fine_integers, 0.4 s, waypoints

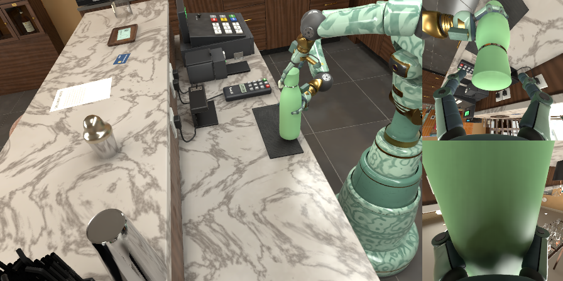R 472 22 151, 87 47 -12, -47 88 0, 52, tips 0 -34 95, 0 29 96. L 460 15 277, 22 -32 -92, 83 56 0, 67, tips 0 39 96, 0 -39 97. Camera 720 793 768, 2 -74 -67, -98 11 -15
47226,2224,15140,-4202,16536,3649,5223,0,-3368,9539,0,2945,9560,45965,1454,27668,12993,24602,-2611,6660,0,3893,9636,0,-3856,9700

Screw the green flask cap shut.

47197,2224,15190,-4210,16551,3646,3638,0,430,8337,0,-1785,7030,45938,1332,27424,14544,27576,-338,6645,0,3963,9627,0,-3901,9691
